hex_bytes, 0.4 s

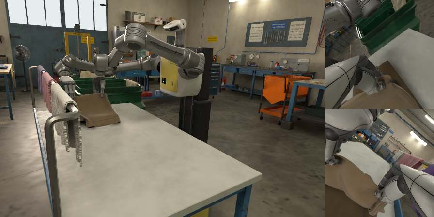R -528 301 1249, 15 96 -23, 53 -27 -80, 0, tips 18 45 133, 17 63 136, 5 60 136, -11 54 131. L -382 298 1345, 12 98 -18, 54 -21 -81, 1, tips 17 -42 135, 26 -58 136, 5 -59 136, -11 -53 130. Base. Camera 1236, 1 26 96, 100 -4 0

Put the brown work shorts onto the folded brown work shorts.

7F96918BC72E7F87FCFFF8008008008008008008008008008008008008026918D074880C806FFF800800800800800800800800800800800800800800800
